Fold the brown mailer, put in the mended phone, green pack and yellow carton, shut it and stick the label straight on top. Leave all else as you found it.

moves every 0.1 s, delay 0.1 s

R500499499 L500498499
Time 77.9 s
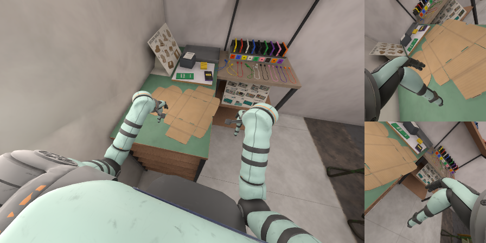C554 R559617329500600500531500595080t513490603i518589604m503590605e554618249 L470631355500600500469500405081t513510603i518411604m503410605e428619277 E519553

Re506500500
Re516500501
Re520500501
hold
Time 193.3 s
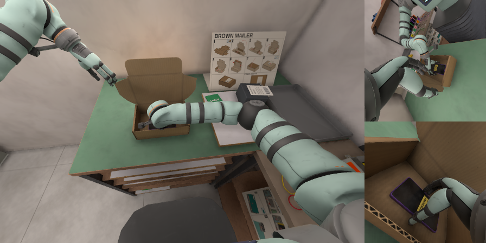C553 R476622338500600502484498599071t513493604i518577605m503578605e555572310 L431567342505599514407499536051t512492605i518429605m503429605e394543279 E492544

hold
R502499499t500502500
hold
Rm500499500
Rt500499500
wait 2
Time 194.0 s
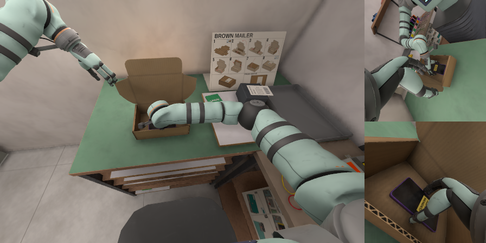C553 R476622338500600502483498599070t513495605i518577605m504578606e555572310 L431567342505599514407499536051t512492605i518429605m503429605e394543279 E492544

R502488499t500497499i500507500m500506500
R502475499t500495499i500512499m500514499
R502461499m500512500e501478506
R505453500500501500500m500506500e502471507
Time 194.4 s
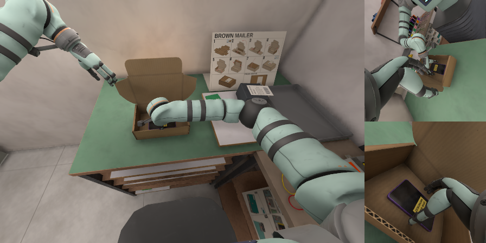C553 R476617338500600502484498599080t513492604i518584605m504584606e556569311 L431567342505599514407499536051t512492605i518429605m503429605e394542279 E492544

R513456501500505500500
R524466504500510499500
R534479507500517499500
R542490509500524500500
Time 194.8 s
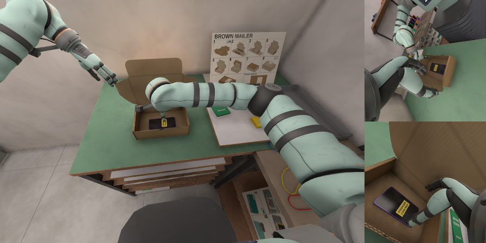C553 R482600339500600502491498600080t513490603i518589604m504590606e560558313 L431568342505599514407499536051t512492605i518429605m503429605e394543279 E492544

R548495510500526500500
R551496510500527500500
R552497510500527499500
R552497511500527499500
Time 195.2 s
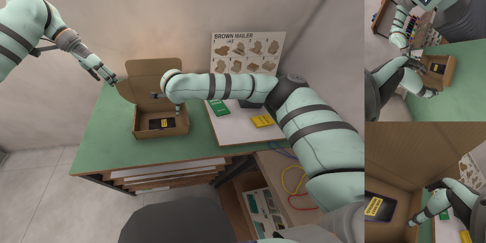C553 R501597344500600502528498596080t513490603i518589604m504590606e570551313 L431568342505599514407499536051t512492605i518429605m503429605e394543279 E492544

R551497513500527499500
R550498517500527500500
R549499522500528500500
R546499526499527499500e507498498
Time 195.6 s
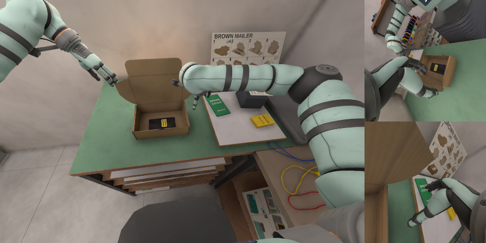C553 R523596351501600501564498577080t513490603i518589604m504590606e579544311 L431568342505599514407499536051t512492605i518429605m503429605e394543279 E492544

R543499529500527499500
R540500529500525499500
R533499524501520500500
R523499517501515500500
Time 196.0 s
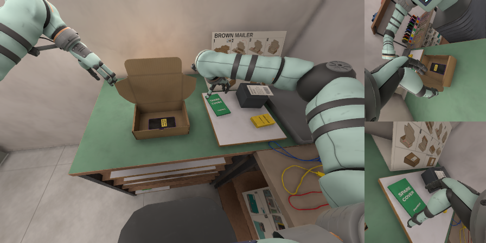C553 R542596364502600500589499545080t513490603i518589604m504590606e581542310 L431567342504599514407499536051t512492605i518429605m503429605e394542278 E492544

R512498508501508499500
R504498501
hold
R500499499500500500500
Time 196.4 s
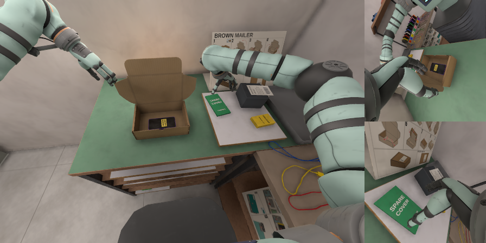C553 R548596369502600500595498532080t513490603i518589604m504590606e580542311 L431567342504599514407499536051t512492605i518429605m503429605e394542278 E492544

hold
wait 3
R500498498
R499498498
hold
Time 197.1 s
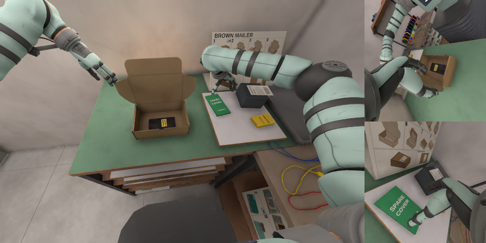C553 R548596369502600500595498532080t513490603i518589604m504590606e580542311 L431567342504599514407499536051t512492605i518429605m503429605e394542278 E492544

hold
hold
R501508499
R501518499
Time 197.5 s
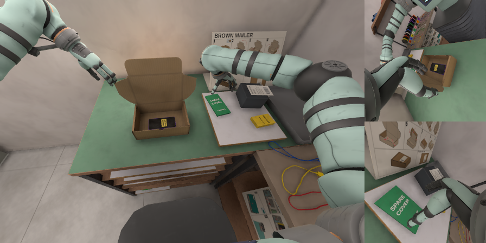C553 R548597369502600500595498532080t513490603i518589604m504590606e580542311 L431567342504599514407499536051t512492605i518429605m503429605e394542278 E492544

R500529499
R500535499
R501533498
R500526498
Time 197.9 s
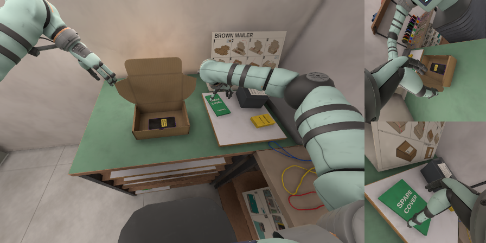C553 R548610369502600500595498532080t513490603i518589604m504590606e579549311 L431567342504599514407499536051t512492605i518429605m503429605e394542278 E492544

R500517498
R500510499
R500505499
hold
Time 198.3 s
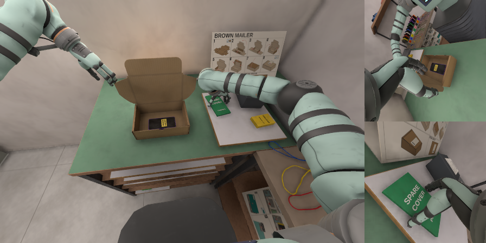C553 R548618369502600500595498532080t513490603i518589604m504590606e578555311 L431567342504599514407499536051t512492605i518429605m503429605e394542278 E492544

hold
Rt500507501i500498501m500496500
Rt500509501i500495501m500494500
Rt500508501
Rt500507500i500495500m500495500
Rt500502500i499500500m500495500
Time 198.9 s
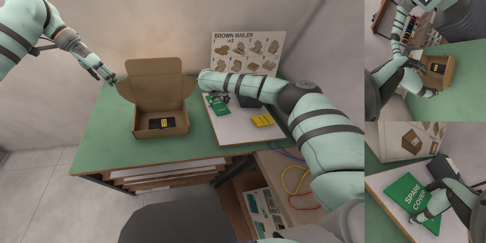C553 R548618369502600500595498532078t513495604i518585605m504587605e578555311 L431567342505599514407499536051t512492605i518429605m503429605e394542279 E492544

Rm500495500
Rt500504501i500497501m500499500
Rt500509501i500493501m500499500
Rt500514501i500491501m500497500
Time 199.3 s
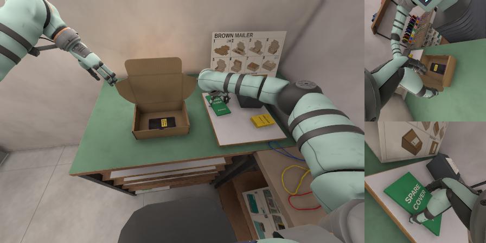C553 R548618369502600500595498532076t513496604i518585605m504584605e578555311 L431567342505599514407499536051t512492605i518429605m503429605e394542279 E492544

Rt500516501
R501498499i500492501
R501495499t500514501m500496501
R501491499
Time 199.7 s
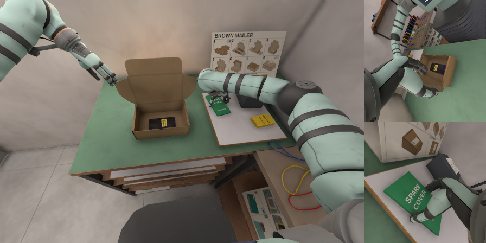C553 R548618369502600500595498532073t512498604i518584605m504584605e578555311 L431567342505599514407499536051t512492605i518429605m503429605e394542279 E492544

R501485498
R500483498
R500488499
hold
